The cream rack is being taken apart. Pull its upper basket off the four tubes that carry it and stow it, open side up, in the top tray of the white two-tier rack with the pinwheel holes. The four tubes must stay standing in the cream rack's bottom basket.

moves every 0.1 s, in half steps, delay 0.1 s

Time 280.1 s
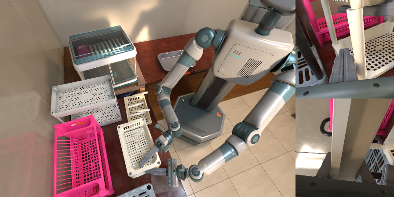C557 R497689274429506430508600501035e534704403 L504719272405531506507500600000e636674313

hold
hold
hold
R500504500499500504516 L504518501501500494500
R499502502 L500512500499500496500
R497496503498500500500 L500508500
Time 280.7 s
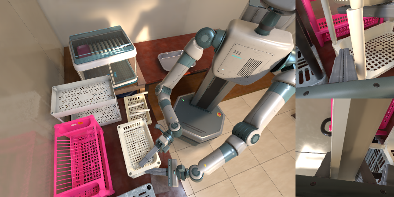C557 R497690274429506430507600501051e535704404 L504719272405531507507500600000e636674313

R495492503499498496500 L500506500
L502506501
hold
hold
hold
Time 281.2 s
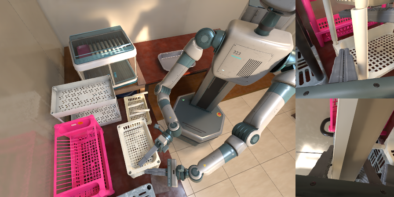C557 R496689274429506429508600500051e534704404 L504719272405531506507500600000e636673313

hold
R509494510497502503500 L504500501500504498500
R522492524495502503500e506510517 L504494499500506498500
R548492548e513520536 L504494501500506500500
R573492573497500503500
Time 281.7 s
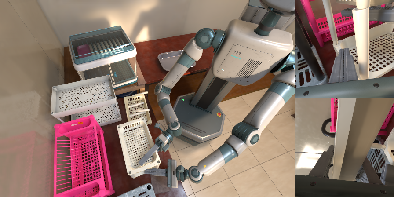C557 R498689276429504430507600499051e534704405 L504719272406532508509500600000e635672313

R591492590 L503494503
R599492596
R593482591503500497500
R583470581510500491500e524518533
R558450556519500483500e506500490
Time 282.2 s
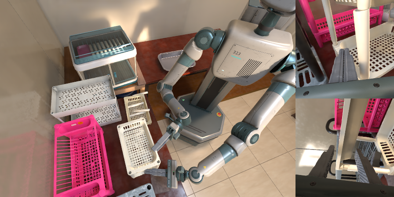C557 R514687293429505429508600499051e539710417 L503719272406532509510500600000e634671313

R534436531527498477500
R507428504533496474500
R488430482535494473500
R461442456533494476500
R435456435528494479500
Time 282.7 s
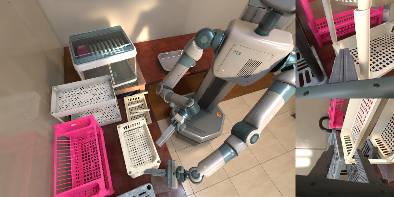C557 R518676297433528431522596517051e538707409 L503719272406532509510500600000e633671313

R417468419524496480500
R408478413523496482500
R405490411523498482500
R405504411523496482500
R409514417521498483500
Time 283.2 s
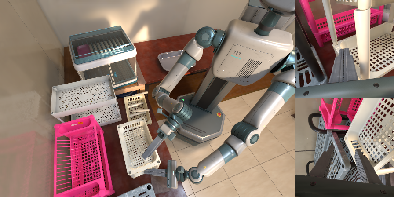C557 R501671281439548436534588534051e529694389 L503719272406532509510500600000e633671313

R416518423517498484500
R429518434513498487500
R443514448512498489500
R463508466
R479504482
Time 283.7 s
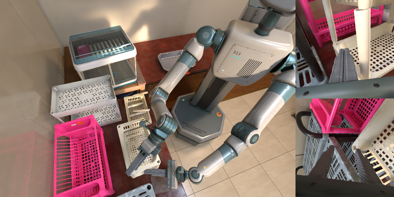C557 R486675267446561442541579544051e524681378 L503719272406532509510500600000e633671313

hold
hold
hold
hold
R502508501500500500460
R502518501500500500460
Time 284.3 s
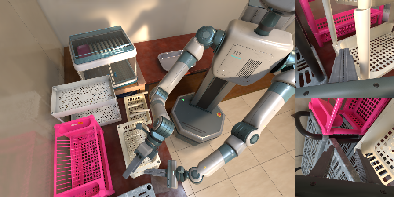C557 R484675265446562442542579545051e523679376 L503719272406532509510500600000e633671313

R502526501500500500460
R502530501500500500484
R502528501
R502524501
R502518501
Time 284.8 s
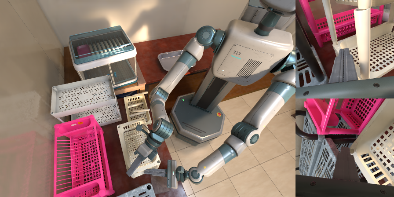C557 R484680265447562442542579545000e524681377 L503719272406532509510500600000e633671313

R500514502
R500512502
R500514502
R500514502
R502516501
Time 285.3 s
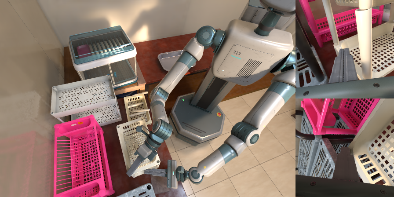C557 R484683265447561442542579545000e525683379 L503719272406532509510500600000e633671313

hold
R502508501
hold
hold
R503510503
R506516507
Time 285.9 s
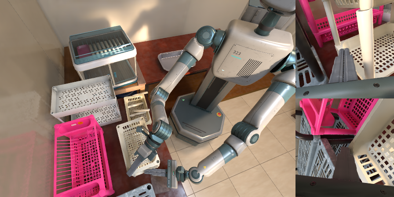C557 R484685265446561442542579545000e525683379 L503719272406532509510500600000e633671313

R506522509
R506526509
R504530509
R504534509
R505536511
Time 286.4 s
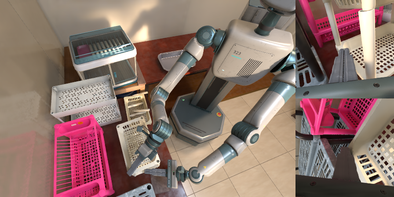C557 R484685266446559440541580543000e525685381 L504718272406532509510500600000e633671313

R505540513
R509542510
R510542508
R509544502
R506544501
